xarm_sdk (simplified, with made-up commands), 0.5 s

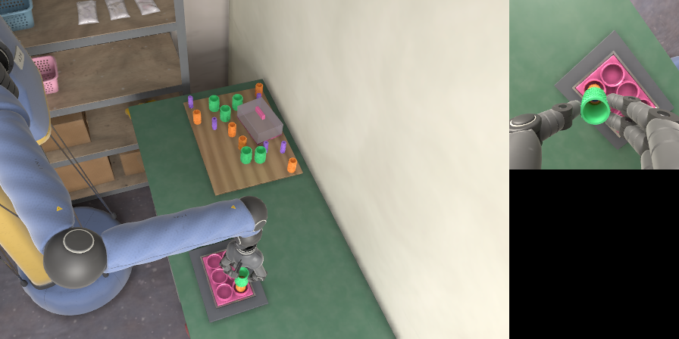R 597 -741 993, -2 0 -100, -67 74 1, 33, tips 0 -29 176, 15 27 178, -15 27 178. Camera 335 -1280 2363, 26 53 -81, 92 -38 5
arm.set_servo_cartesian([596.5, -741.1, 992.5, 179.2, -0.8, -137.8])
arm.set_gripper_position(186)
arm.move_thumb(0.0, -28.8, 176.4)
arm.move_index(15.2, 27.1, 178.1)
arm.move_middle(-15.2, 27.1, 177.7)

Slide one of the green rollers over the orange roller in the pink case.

arm.set_servo_cartesian([593.9, -743.6, 949.2, 179.3, -0.7, -137.8])
arm.set_gripper_position(103)
arm.move_thumb(0.0, -13.7, 171.3)
arm.move_index(15.2, 13.0, 174.1)
arm.move_middle(-15.2, 16.0, 174.6)
